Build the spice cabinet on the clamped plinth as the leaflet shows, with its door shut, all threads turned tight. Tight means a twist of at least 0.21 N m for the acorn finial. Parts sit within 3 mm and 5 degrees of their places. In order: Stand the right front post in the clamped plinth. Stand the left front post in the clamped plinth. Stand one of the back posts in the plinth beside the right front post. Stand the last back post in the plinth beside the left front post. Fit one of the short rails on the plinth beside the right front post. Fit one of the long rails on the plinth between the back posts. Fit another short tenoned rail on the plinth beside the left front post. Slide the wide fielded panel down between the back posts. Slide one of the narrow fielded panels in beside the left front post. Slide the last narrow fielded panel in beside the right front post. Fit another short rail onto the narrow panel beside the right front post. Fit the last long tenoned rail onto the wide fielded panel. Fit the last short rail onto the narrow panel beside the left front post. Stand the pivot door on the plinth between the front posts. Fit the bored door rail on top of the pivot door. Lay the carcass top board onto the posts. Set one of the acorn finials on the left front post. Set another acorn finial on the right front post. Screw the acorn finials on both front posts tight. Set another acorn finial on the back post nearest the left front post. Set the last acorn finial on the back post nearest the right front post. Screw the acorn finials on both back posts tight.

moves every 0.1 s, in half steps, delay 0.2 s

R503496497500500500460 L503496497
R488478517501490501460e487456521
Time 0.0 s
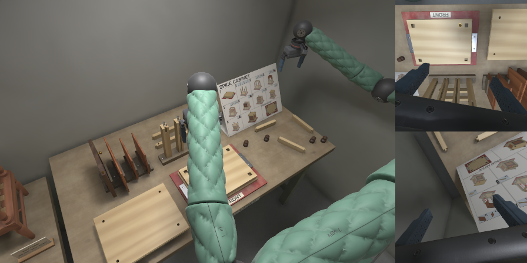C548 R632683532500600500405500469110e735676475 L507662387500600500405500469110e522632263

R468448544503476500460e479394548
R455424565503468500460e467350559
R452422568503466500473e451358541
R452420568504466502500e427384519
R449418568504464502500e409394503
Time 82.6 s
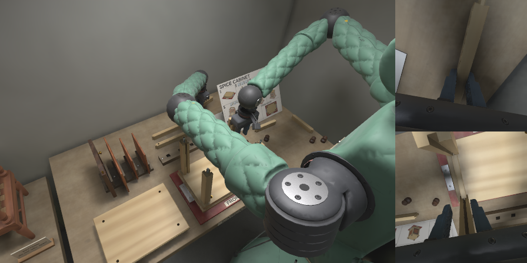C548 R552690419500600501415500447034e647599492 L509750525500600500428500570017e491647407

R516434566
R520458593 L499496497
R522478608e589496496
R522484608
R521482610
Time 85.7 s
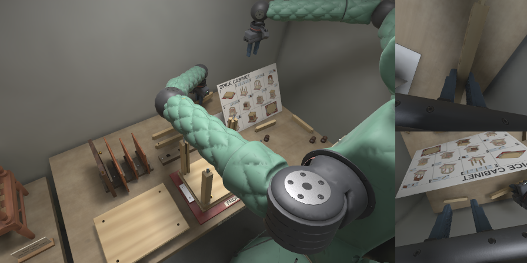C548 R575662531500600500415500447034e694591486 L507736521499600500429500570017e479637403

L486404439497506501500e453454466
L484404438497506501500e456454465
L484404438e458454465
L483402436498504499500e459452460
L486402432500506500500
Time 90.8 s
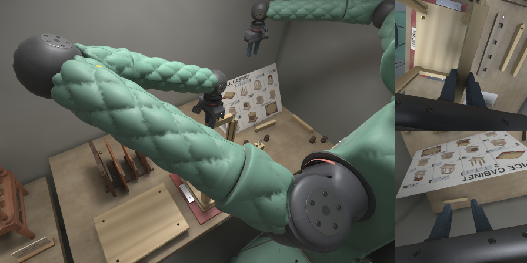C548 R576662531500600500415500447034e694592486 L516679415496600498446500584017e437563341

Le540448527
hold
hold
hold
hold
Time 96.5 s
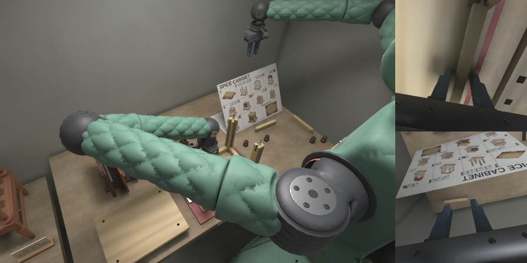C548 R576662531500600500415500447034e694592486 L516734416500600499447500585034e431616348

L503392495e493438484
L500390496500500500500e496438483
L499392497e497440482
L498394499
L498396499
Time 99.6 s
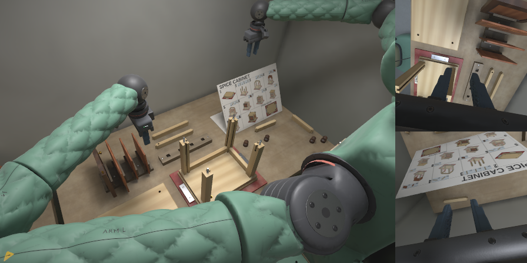C548 R575662530500600500415500447034e694591486 L457662383500600500447500585034e424594262

hold
hold
hold
B503497500
L503498499 B509490500
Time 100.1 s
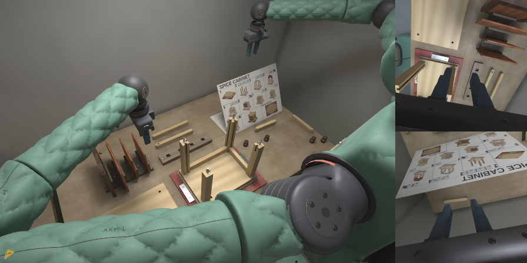C548 R575662530500600500415500447034e694591486 L458662384500600500447500585034e424593262

B516482501
B522476501
B526472501
B528470501
B526472501
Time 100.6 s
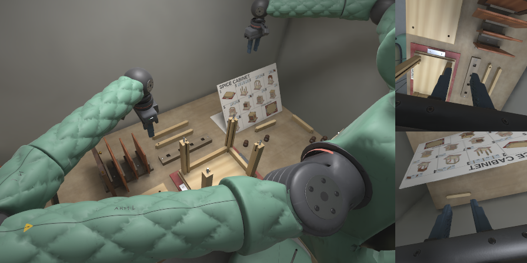C548 R578662541500600500415500447034e696592495 L461662395500600500447500585034e426593272

B523475500
B518481500
B511489500
hold
hold
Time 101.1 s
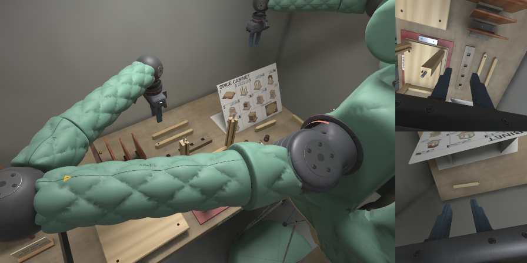C548 R582662559500600500416500446034e701591514 L466662412500600500447500585034e431593289

hold
hold
hold
hold
hold
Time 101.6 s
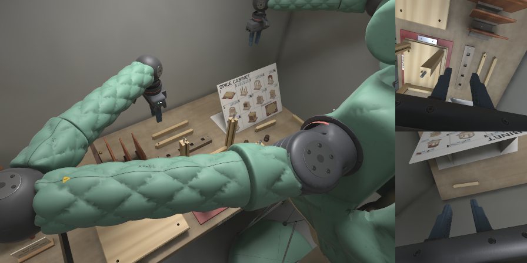C548 R582661558500600500416500446034e701591515 L465662411500600500447500585034e431593290

hold
hold
hold
R492540502500470500512
R481584507500442500500
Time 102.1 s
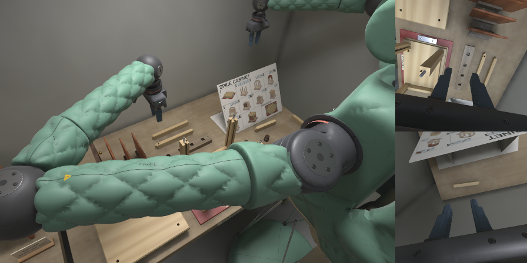C548 R582662558500600500416500446034e701591515 L465662411500600500447500585034e431593290

R476608511500430500500e449548518
R476600511500430500500
R477598507500430500500
R478598505502428501500e447552514
R479596508502430501500e446552511 Le496498514
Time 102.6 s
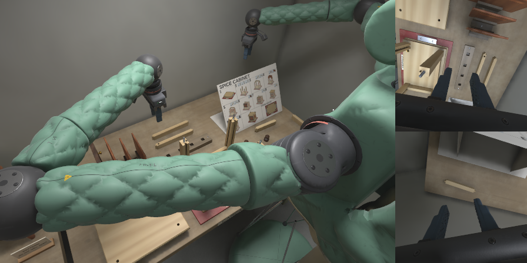C548 R575688561500600499461500408046e692603518 L465662412500600500447500585034e431594290

R477598507500430500500e439556511
R478598510500430500500e441558508 Le497492517
R478602510502430501500e439562507
R480596509501440503500e444556503
R486590503499454502500
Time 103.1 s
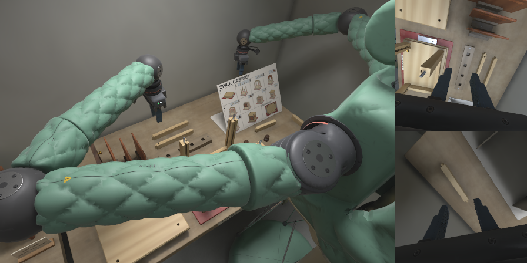C548 R569712563501600500519499402046e683613520 L465662411500600500447500585034e431594289

R493550503502474501500
R500516500
R503496499
hold
hold
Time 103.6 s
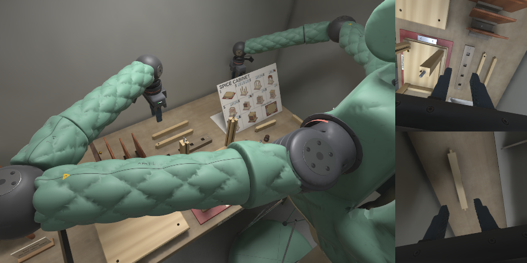C548 R566727564500600500546500411046e675622520 L465662411500600500447500585034e431593290

hold
hold
hold
hold
R506496501
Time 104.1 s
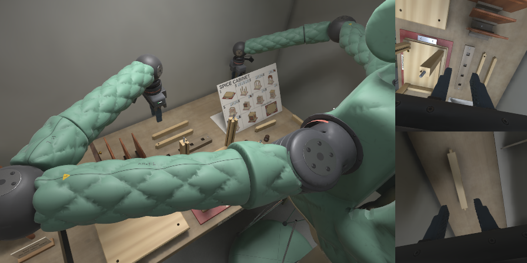C548 R566727564500600500546500411046e675622520 L465662411500600500447500585034e431593290

hold
hold
R503498499
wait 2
Re477490502
Re464464505
Re454450506
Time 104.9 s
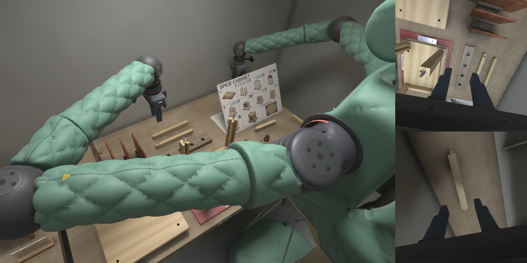C548 R567727565500600500546500411046e676622520 L465662411500600500447500585034e431593290

Re448446503 Le497498517
Re447450502 Le497490517
Re443450500
Re443454497
Re444456496
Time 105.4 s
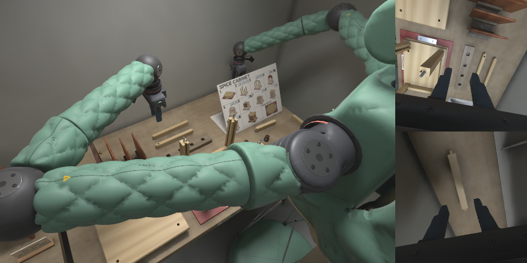C548 R567727564500600500546500411046e666604521 L465662411500600500447500585034e431593290

Re438458494
Re434462492
Re433466491
R503496499e446480492
Re467498496
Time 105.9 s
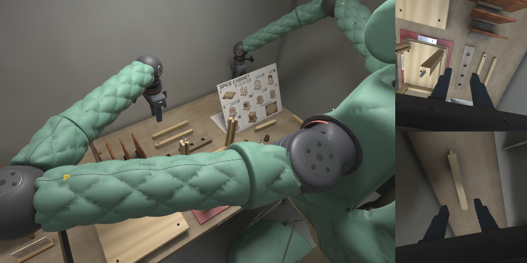C548 R567727565500600500546500411046e653589519 L465662411500600500447500585034e431593290

hold
hold
hold
hold
R501534498e501566510
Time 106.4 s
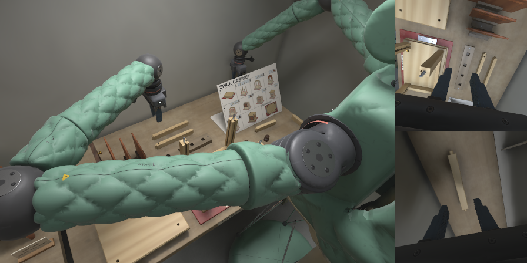C548 R567727565500600500546500411046e650586518 L465662411500600500447500585034e431593290

R501570498e515616517
R506588499e518628513
R504578500e509614508
R504562498e506598501 Le497498512
R502542497e503578499
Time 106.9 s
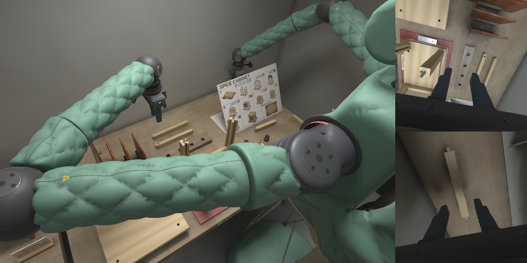C548 R567742565500600500546500411046e655607521 L465662411500600500447500585034e431593290

R502518497
R503504499
hold
R503498499500500500460
R503498499500500500460
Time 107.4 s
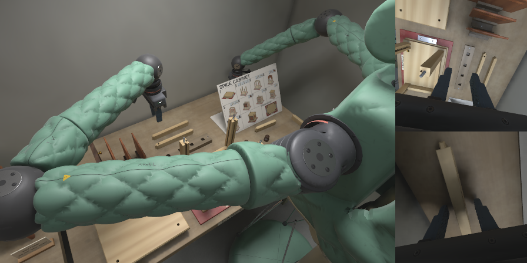C548 R567750565500600500546500411046e657615521 L465662411500600500447500585034e431593289

R503498499500500500460
R501498498500500500470
hold
hold
hold
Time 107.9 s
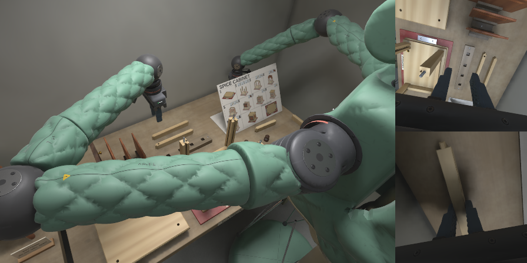C548 R567750565500600500546500411017e657616521 L465662411500600500447500585034e431593290

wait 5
R497454489500494500500e519510500
R491412480500488500500e544510502
R482396465500480500500
R472404450500472500500
R466406445501468498500
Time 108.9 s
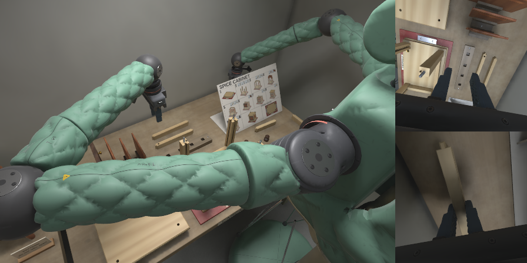C548 R566741563500600500550500413017e664615521 L465662411500600500447500585034e431593290

R464410444501468498500e479456499
R464410444500468500500e479458499
R466410445500468500500e480458497
R467404447500468500500
R468408442501466498500
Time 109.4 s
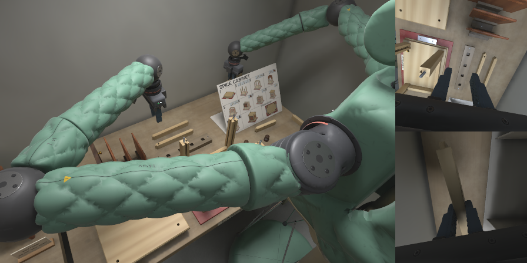C548 R555714547501600501574501432017e666599520 L465662411501600500447500585034e431593290

R467406444501466498500e474464496
R468412442501468498500e473462495
R468414435500468500500e471462494
R469422429500466500500e471468494
R473428422501466498500e474468493
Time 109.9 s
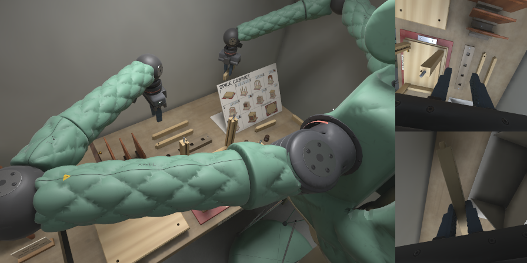C548 R546690532501600503591500458017e663586519 L465662411500600500447500585034e431593290

R478436415501466498500e469470493
R479444409500464500500e469474493
R482452401500464500500e467478493
R487462397502466501500e462484493
R489470397502466501500e464486494
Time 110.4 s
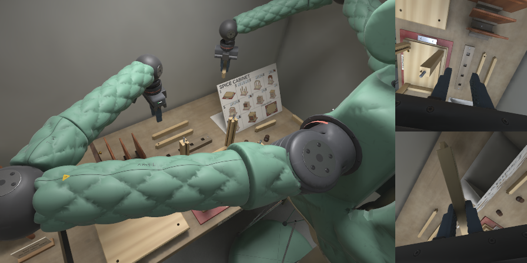C548 R539673509500600504599500490017e658576516 L465662411500600500447500585034e431593290

R490478395500468500500e459490493
R492482389500468500500e457492494
R494486390500468500500e452494494
R495484391500468500500e449492491
R495484388500468500500e444490488
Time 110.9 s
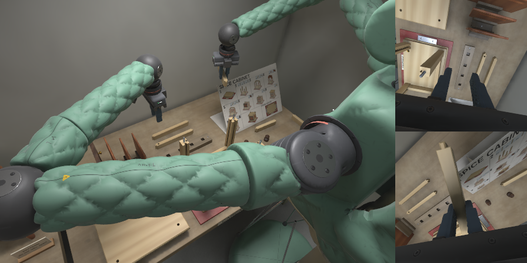C548 R535667481499600506598500520017e649571514 L465662411500600500447500585034e431593290

R494484390502468501500e440492486
R491478393502468501500e439490485
R491476402500470500500e440488483
R496484439500482500500e459500491
Re482508498
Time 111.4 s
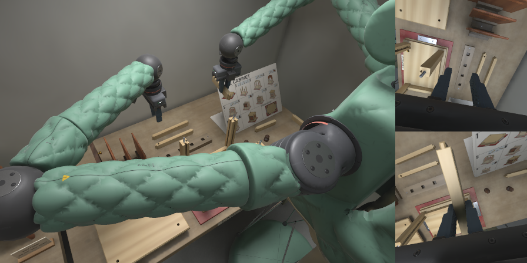C548 R532663452497600507587500549017e635565510 L465662411500600500447500585034e431593290

R504496500
hold
hold
hold
hold
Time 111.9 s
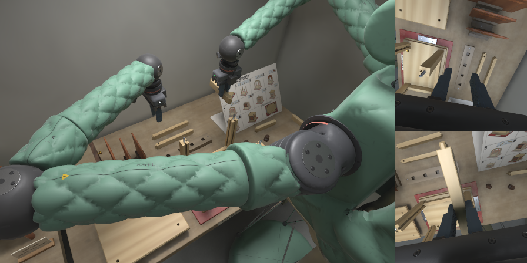C548 R532662447496600506585500553017e633565509 L465662412500600500447500585034e431593290

hold
hold
B497504500
B492511500
B485519499
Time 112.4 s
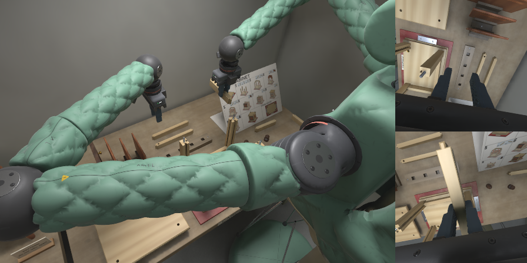C548 R532662447496600506585500553017e633565509 L465662411500600500447500585034e431593290

B480526499
B475533499
B471539500
B467543500
B464547499
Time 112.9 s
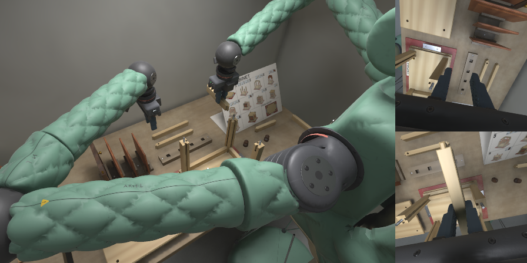C548 R526661431496600506585500553017e626565491 L459662396500600500447500585034e424593271

R504498500 B464548499
B463549500
B464547500
B467543500
B469541500
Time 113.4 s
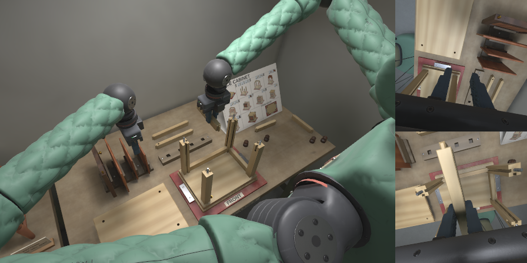C548 R516662405496600506585500553017e618565467 L449662370500600500447500585034e415593249

B474534499
B478529499
B484521500
B490513500
hold
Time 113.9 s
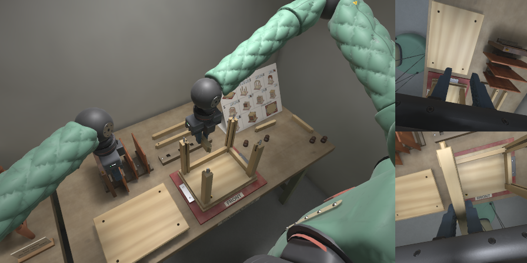C548 R507662380496600506585500552017e609566441 L440662345500600500447500585034e405592224

hold
hold
hold
hold
hold
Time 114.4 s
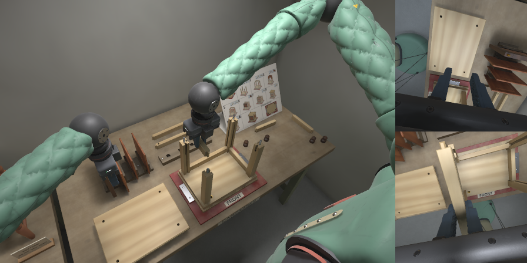C548 R506662379496600506585500552017e608565440 L439662344500600500447500585034e404593222

hold
hold
hold
hold
hold
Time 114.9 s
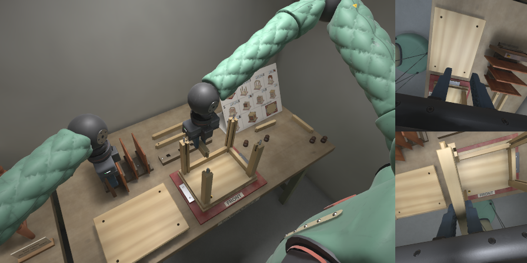C548 R506662377496600506585500553017e608565440 L439662342500600500447500585034e404593222

R499534497
R498570496499498502500
R499584497e469556509
R503572499e472542504
R504544498502500501500e479532504
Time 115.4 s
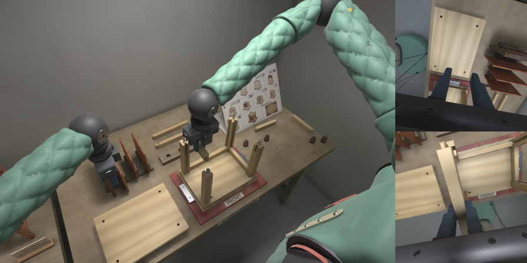C548 R505672378496600506585500553017e605573441 L439662343500600500447500585034e404593222

Re489520503
R503496499
hold
hold
hold
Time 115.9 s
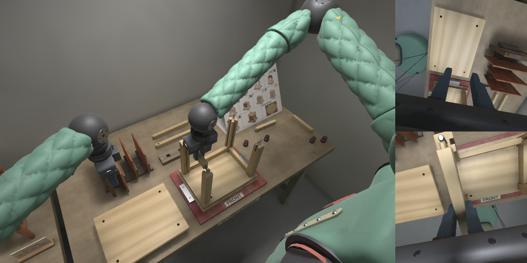C548 R505680378496600506585500553017e603576442 L439662343500600500447500585034e404593222

hold
hold
R504496498
hold
hold
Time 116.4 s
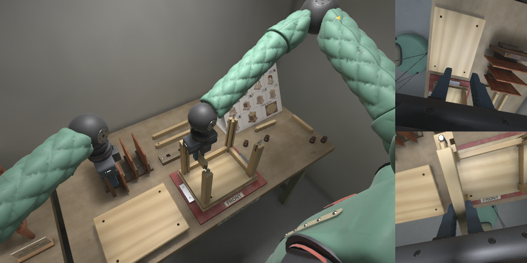C548 R505680378496600506585500553017e603576442 L439662343500600500447500585034e404593222

hold
R501500498
R501502498
R502504497
R502506497
R504506498
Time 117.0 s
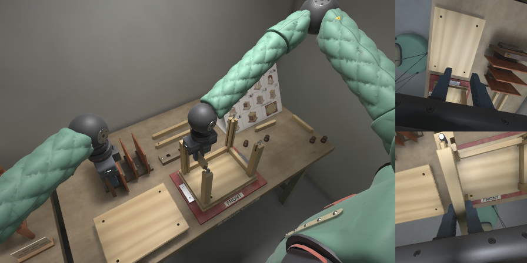C548 R505681377496600506585500553017e602576442 L439662343500600500447500585034e404593222

R505504496
R505502496
R505502496498500499500
R504504498497500498500
R503504499495500497500
